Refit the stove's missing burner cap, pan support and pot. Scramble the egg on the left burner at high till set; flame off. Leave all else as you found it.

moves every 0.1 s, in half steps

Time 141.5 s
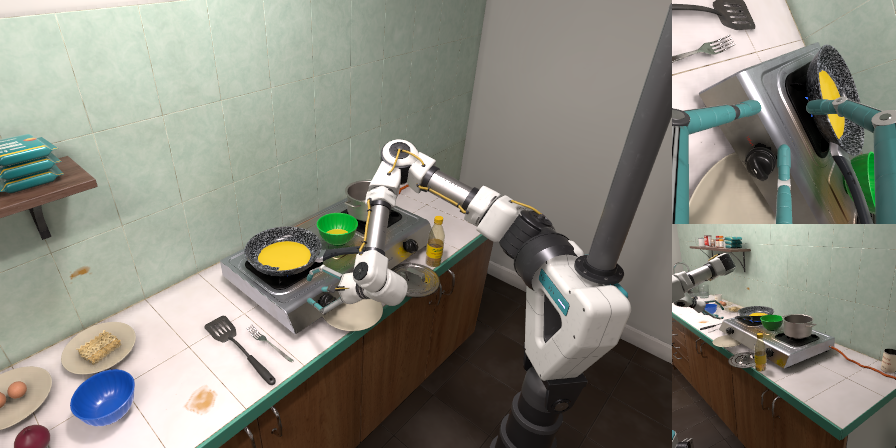C532 R478719502434550556536455582057t500465699i530517699m470518699e539632534

B544467540
B539471535
B531478527
B520487518
hold
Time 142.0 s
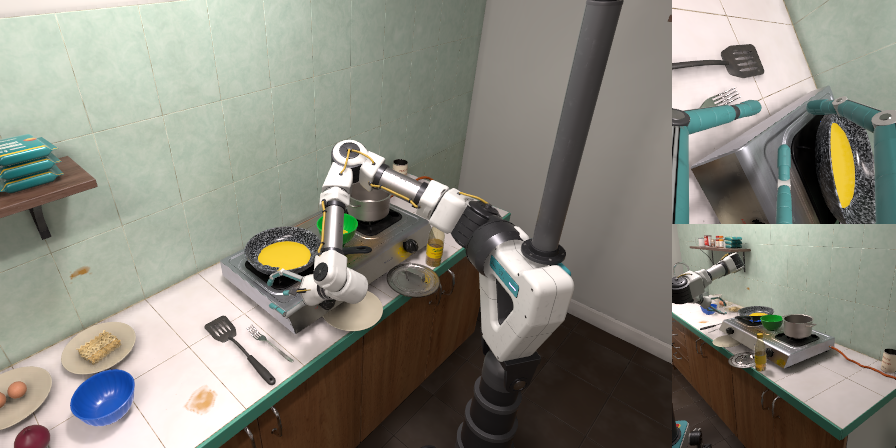C532 R450720498428551548526456586057t500465699i530517699m470518699e507631534

hold
hold
hold
hold
hold
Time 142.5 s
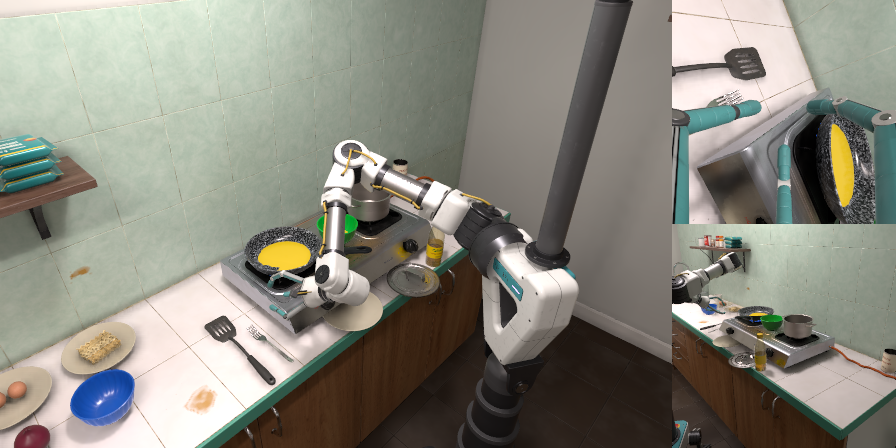C532 R451719496428550548526455586057t500465699i530517699m470518699e506631534

hold
hold
hold
hold
R500496494496504498500
R495496488490508493500
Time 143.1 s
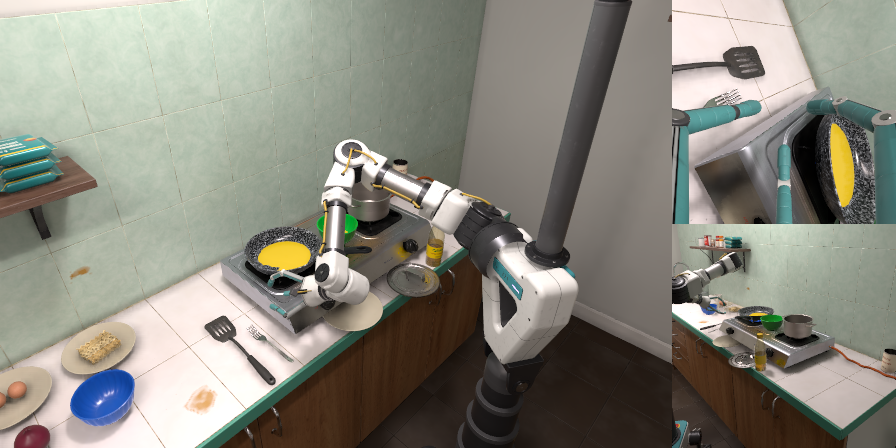C532 R451719496428551548526456586057t500465699i530517699m470518699e507631535

R488496475481514489500
R482496467473522482500
R477498456466528476500
R471500452460532471500
R469506448454534471500
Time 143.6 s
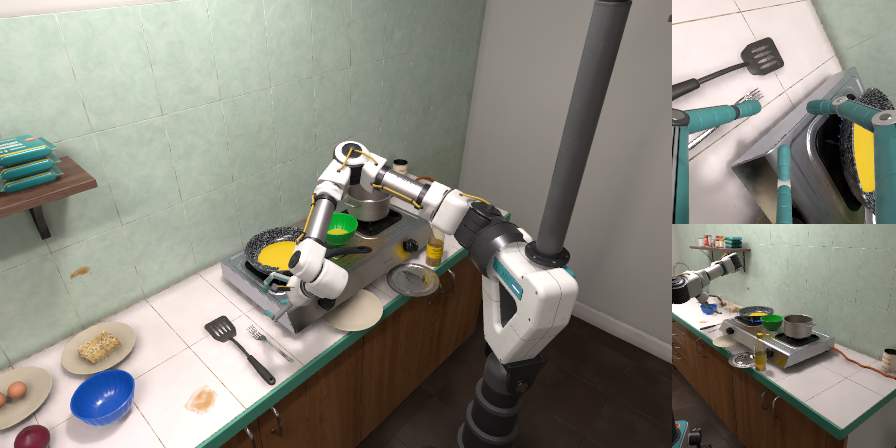C532 R447720489445569547536469588057t500465699i530517699m470518699e506633534

R467516448452536471500
R467524448452536471500
R467532450454536471500
R467536452454536471500
R469540454454536471500
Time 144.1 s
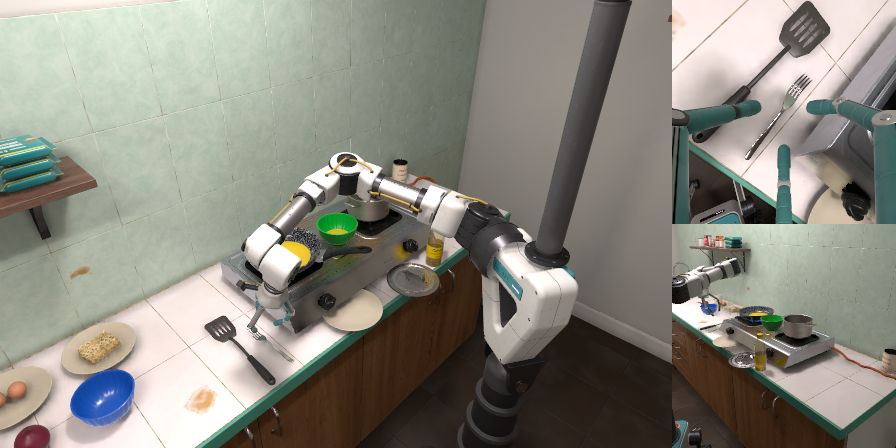C532 R443727478472591532553487584057t500465699i530517699m470518699e503640531

R471544456454534471500
R473548458458532473500
R478554464465526480500
R484560473473520484500
R491560483483512491500
